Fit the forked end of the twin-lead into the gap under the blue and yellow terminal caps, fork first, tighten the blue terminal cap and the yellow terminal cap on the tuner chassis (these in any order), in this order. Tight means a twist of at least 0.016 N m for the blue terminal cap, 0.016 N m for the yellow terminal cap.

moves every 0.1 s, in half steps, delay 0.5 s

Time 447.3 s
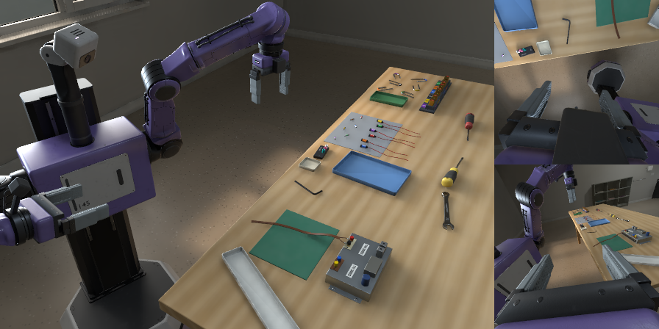C533 R418628416565519574575499434094e311658395 L513620525500600500421500439094e438601510

hold
B501500503
B504500511
B509500523
L503502500 B514500534
R506502500 L504502501 B518501545
B522501555
B525501562
B528502568
R501500501 L500500500 B530502575
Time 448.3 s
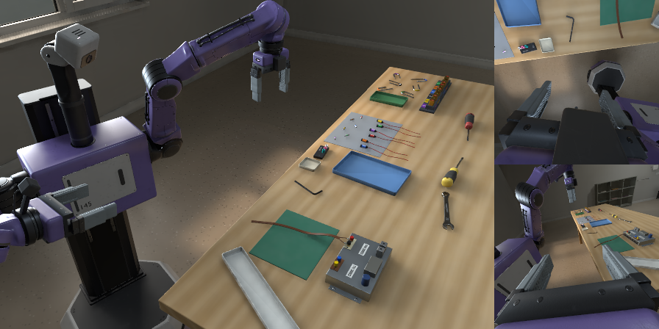C533 R423627416562519576578498437094e316658392 L514620529500600500423500436094e440601511

L500502503 B532502579
B532502580
B533503582
B532503581
B531502576
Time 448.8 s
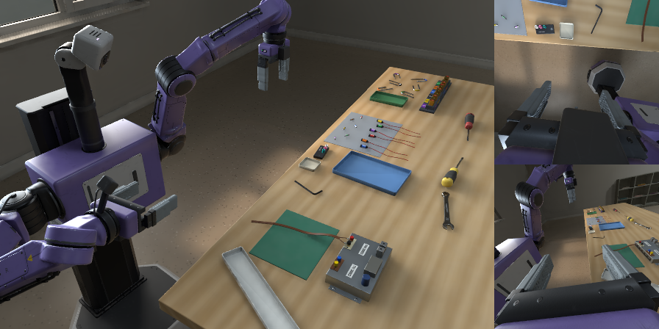C533 R453628422543519588590499456094e351658376 L517620552500600500439500420094e448601517

B529502571
R499498499 B527502567
B524502560
B521501550
L499498499 B517501540
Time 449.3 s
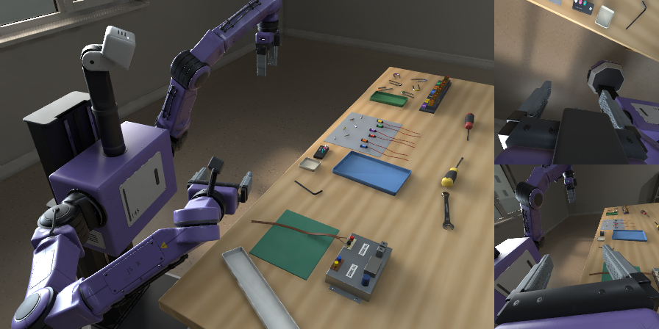C533 R489628440516519597599499484094e405658366 L512621583500600500465500406094e456601529

B512501530
L500498497 B508501519
R496498499 B503501508
R497500497
L500498497
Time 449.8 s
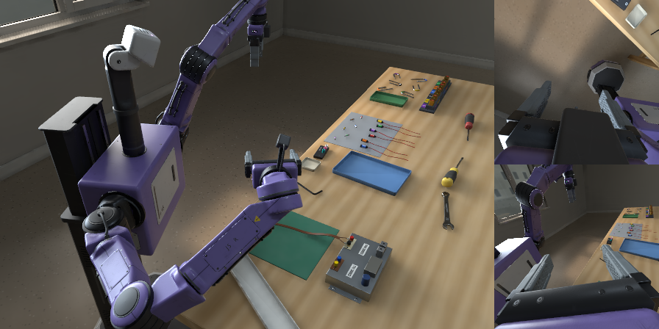C533 R513628459494520598600499506094e449658369 L503621604500600500487500401094e460601540

L499498499
hold
hold
hold
R499498499
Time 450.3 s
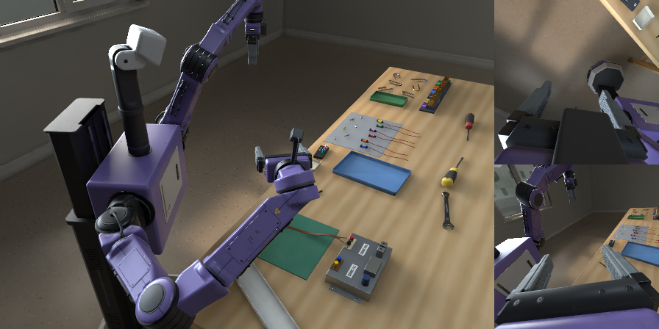C533 R516628464490519598599499511094e460658371 L501621608500600500491500400094e461601543

hold
hold
R500500500
hold
R503502500499504501500 B500500500
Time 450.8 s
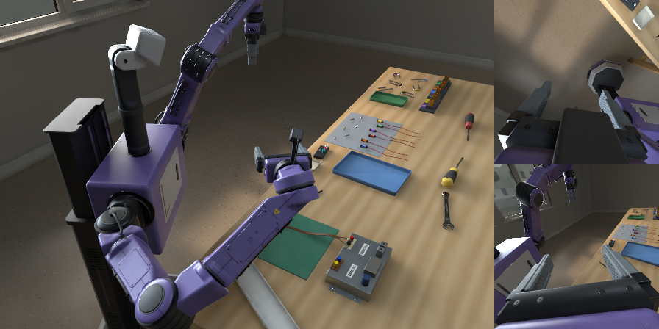C533 R516628463490519598599499511094e460658371 L501620607500600500491500400094e461601543

R508508500497512506500
R516512498494520509495
R520516497493528513500
R521520498492532514496
R525522497490536516500
R527524495490538516496
R528524494490540516500
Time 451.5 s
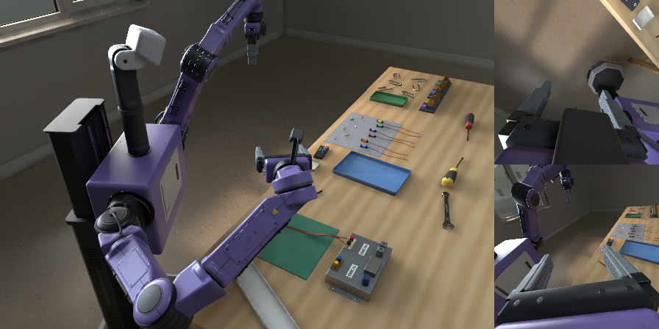C533 R517628463494520598600501506094e459658371 L501620608500600500491500400094e461600543

R527526495489540517496
R527524495489540517500
R525524494489540517496
R527524492490540516500
R527526492489540517497
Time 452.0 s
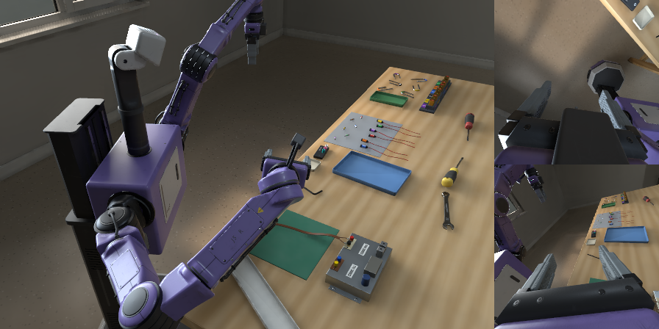C533 R523633463517528595597512479081e453656368 L501620608500600500491500400094e461600543

R527526492489540517500
R524526493489540517496
R524524493489540517500
R522524491489540517496
R524526490489540517500
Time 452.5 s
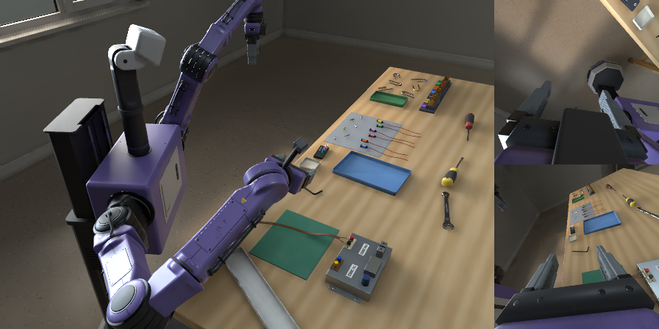C533 R529639461541539582583522448070e449653366 L501620608500600500491500400094e461601543

R524526490490540516496
R522524488490540516500
R521524490489540517497
R521526490489540517500
R520526491489540517496
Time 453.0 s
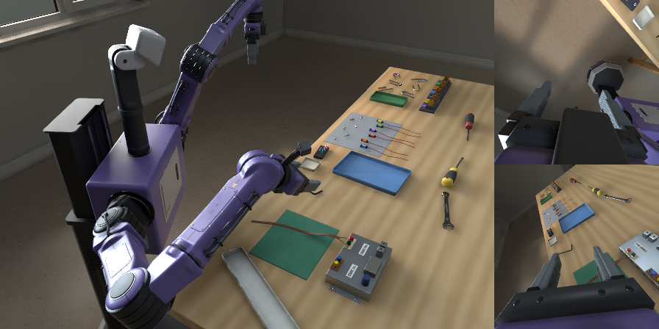C533 R535645459558552562559526423062e449647368 L501620607500600500491500400094e461601543

R518526490489540517500
R518524490489540517496
R518524490489540517500
R518524490488538516496
R517524488488538516500
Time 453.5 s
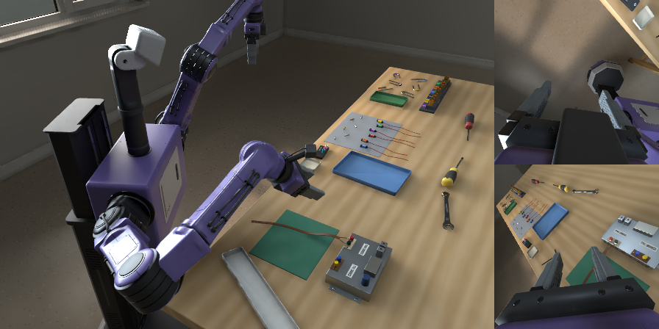C533 R541651457566565537528525407051e453639373 L501620607500600500491500400094e461601543

R517524488489540517496
R515524490489540517500
R514524491489540517497
R514524491489540517500
R515528490490538516496
